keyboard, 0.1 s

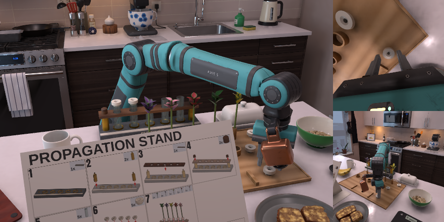R 292 538 802, 0 100 0, 91 0 -41, 46. Camera 582, 0 42 91, 100 1 0

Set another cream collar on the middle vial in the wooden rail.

> f2
